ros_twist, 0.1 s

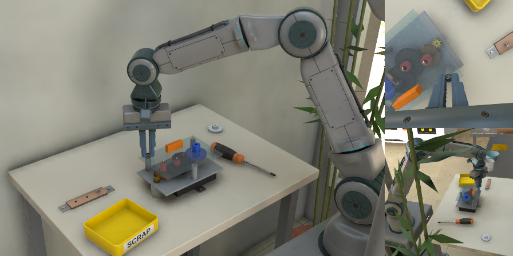R 484 297 946, -1 -1 -100, 48 88 -1, 8. Camera -422 875 1617, 68 -54 -49, -61 -79 2

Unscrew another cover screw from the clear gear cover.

twist: {linear: {x: 0.000, y: 0.000, z: 0.000}, angular: {x: 0.00, y: 0.02, z: 2.08}}
gripper: {position: 0.000}
